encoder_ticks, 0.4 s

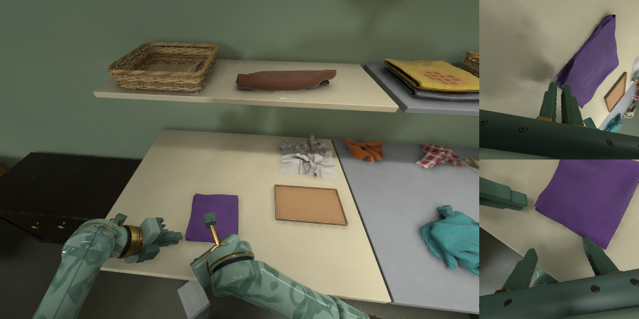R joints 21 3 -69 116 39 -111 65, 296 101 878, 36 35 -86, 69 -72 -1, 70. L joints -18 16 7 130 74 -94 -105, 330 213 858, 40 -49 -78, 50 -60 63, 9. Torso joints 367. Base. Head 6 46. Camera 136 8 1405, 69 7 -72, 10 -99 0
2289,2083,1266,3367,2486,781,2786,70,1847,2235,2125,3532,2887,976,855,9,367,0,0,2048,2114,2570

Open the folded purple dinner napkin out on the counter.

2289,2083,1266,3367,2486,782,2786,70,1940,2270,2028,3547,2863,812,1056,9,367,0,0,2048,2114,2570
